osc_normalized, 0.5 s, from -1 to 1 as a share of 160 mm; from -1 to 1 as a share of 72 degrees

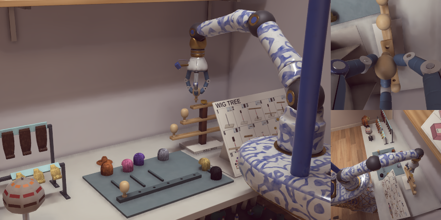R 644 -51 267, -2 1 -100, 72 -70 -2, 27, tips 0 -22 146, 19 11 146, -18 10 146. Base. Camera -735 1090 747, 78 -55 -30, -58 -82 1

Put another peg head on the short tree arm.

[0.024, 0.039, -0.079, 0.000, 0.000, 0.000, 0.82, 0.000, 0.000, 0.000, 0.000, 0.000, 0.000, 0.000, 0.000, 0.000, 0.000, 0.000, 0.000]
